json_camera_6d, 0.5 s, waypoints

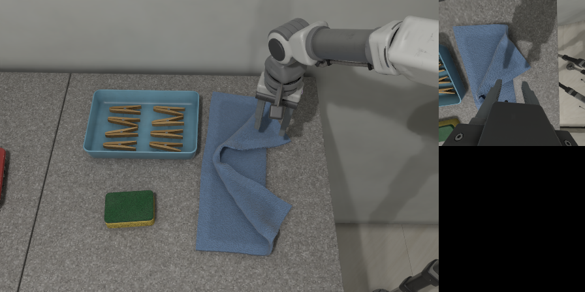R 106 -41 1001, -6 54 84, 95 28 -12, 42. Camera 884, 1 -55 -83
{"arm": {"position": [0.106, -0.041, 1.001], "rotation": [0.297, -0.791, 0.535, 0.953, 0.278, -0.118], "gripper": 0.042}}

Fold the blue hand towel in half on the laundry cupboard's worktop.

{"arm": {"position": [0.147, -0.043, 1.025], "rotation": [0.350, -0.775, 0.527, 0.935, 0.323, -0.147], "gripper": 0.042}}
